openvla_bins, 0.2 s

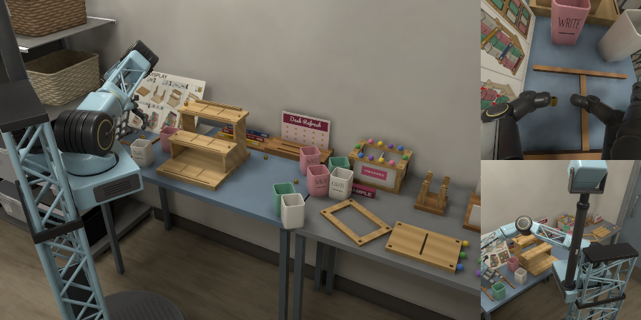R -484 -142 2121, 50 86 6, -52 36 -78, 31, tips 0 -29 158, 30 125 157, 0 26 160, -30 124 158. Base. Camera 1020, -3 -85 -52

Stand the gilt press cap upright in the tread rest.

129 132 131 128 128 128 53 128 128 128 128 128 128 128 128 128 128 128 128 128 128 128
